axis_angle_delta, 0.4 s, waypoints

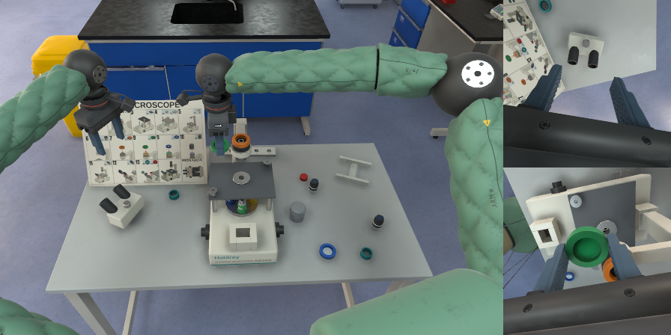R 683 241 335, 2 0 -100, 100 4 2, 48. L 690 525 343, 0 0 -100, -87 49 0, 61. Camera -24 206 950, 71 -5 -71, -6 -100 2

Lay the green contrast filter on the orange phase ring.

right position: 3.5 -5.5 3.0; rotation: 0.00 0.04 -1.00 2.2; gripper: 3.8
left position: 0.0 0.0 0.0
